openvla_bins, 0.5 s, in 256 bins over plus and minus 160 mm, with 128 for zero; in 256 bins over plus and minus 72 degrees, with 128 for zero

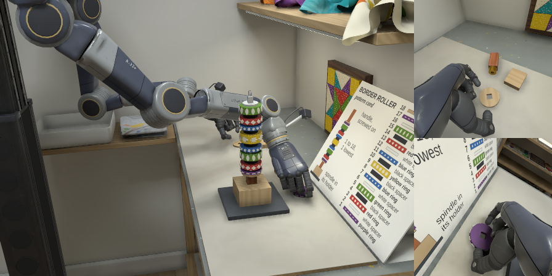R 250 142 1099, 29 88 39, 22 33 -92, 32, tips 16 14 110, 16 79 110, 6 43 68, -10 40 60, -21 40 54. L 93 -7 1416, 46 88 10, -47 34 -82, 33, tips 15 -14 110, 15 -80 110, 7 -43 74, -10 -40 66, -22 -39 60. Base. Camera 544, -5 -93 -35

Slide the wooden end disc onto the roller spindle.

120 56 125 127 108 116 44 128 129 128 128 128 128 128 129 125 128 129 127 128 129 127 128 128 128 128 128 128 88 128 128 128 128 128 128 128 128 128 128 128 128 128 128 128 128 128 128
